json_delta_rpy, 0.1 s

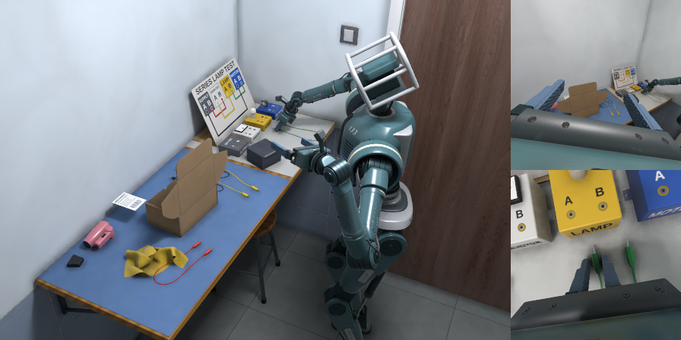R 434 -636 18, 44 -16 -88, -34 -94 0, 23. L 329 337 550, 68 -73 -7, -72 -65 -25, 110. Base. Camera 267 1760 1460, 10 -81 -58, -99 -12 0

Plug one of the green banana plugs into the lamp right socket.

{"right": {"grip": 0.00}}
